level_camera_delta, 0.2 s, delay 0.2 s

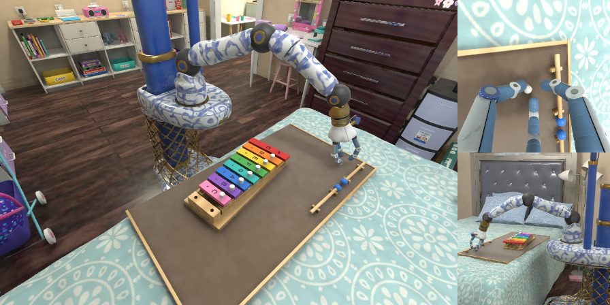R 454 550 642, 34 93 -16, 3 -18 -98, 28, tips 0 -22 146, 19 11 146, -19 11 146. Base. Camera 597, 1 64 77, 100 -1 0

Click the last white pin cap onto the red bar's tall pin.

R502510500500500500501t500499500i500500500m500500500 B500500500
